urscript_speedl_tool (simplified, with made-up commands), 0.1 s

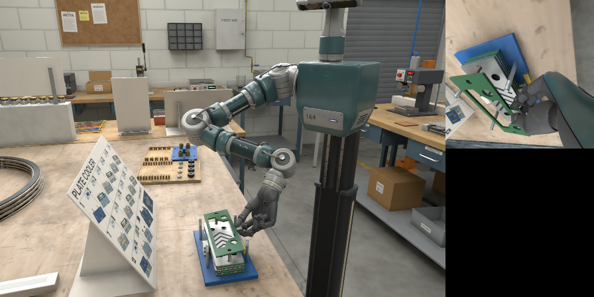R 40 464 730, -71 13 -69, 14 99 5, 0, tips 14 41 124, 23 54 125, 5 55 125, -10 43 56, -22 42 51. Base. Camera 545, 0 32 95, 100 0 0

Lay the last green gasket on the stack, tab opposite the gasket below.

speedl(in_tool([0.002, 0.016, 0.001, 0.07, -0.01, 0.01]), a=5)
rq_move(255)
set_thumb([0.000, 0.000, 0.000])
set_index([0.000, 0.000, 0.000])
set_middle([0.000, 0.000, 0.000])
set_ring([0.000, 0.000, 0.000])
set_little([0.000, 0.000, 0.000])
set_base([0.000, 0.000, 0.00])
